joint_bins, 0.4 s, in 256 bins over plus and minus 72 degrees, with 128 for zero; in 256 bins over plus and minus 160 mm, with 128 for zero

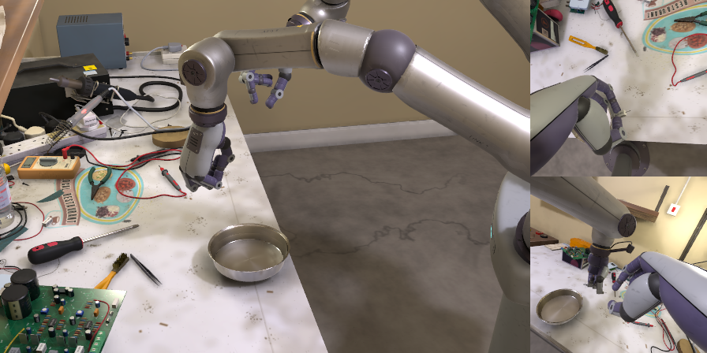R joints -31 48 68 30 26 -35, 599 160 253, 1 46 -89, 71 62 33, 4, tips 17 31 135, 24 66 136, 5 36 96, -11 30 86. L joints -1 54 50 -17 76 70, 635 263 126, -23 -60 -77, -35 -69 64, 0, tips 17 -39 113, 24 -60 114, 5 -32 83, -11 -29 73. Camera 163 1211 730, 32 -81 -50, -93 -38 1

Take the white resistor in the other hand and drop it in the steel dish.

131 146 107 154 136 103 29 128 124 129 128 134 130 128 128 130 128 129 130 135 130 109 151 152 110 0 128 128 128 128 128 128 128 128 128 128 128 128
